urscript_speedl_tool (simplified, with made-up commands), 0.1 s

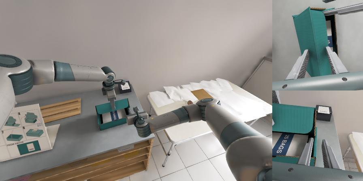R -32 606 529, -27 44 86, 96 3 29, 26. L -165 548 528, -4 99 12, 33 12 -94, 51. Base. Camera 718, 0 63 78, 100 0 0

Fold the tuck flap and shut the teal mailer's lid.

right: speedl(in_tool([0.000, 0.004, -0.001, 0.00, 0.00, 0.00]), a=5)
right: rq_move(203)
left: speedl(in_tool([0.003, 0.007, -0.002, 0.00, 0.00, 0.00]), a=5)
left: rq_move(154)
set_base([0.000, 0.000, 0.00])
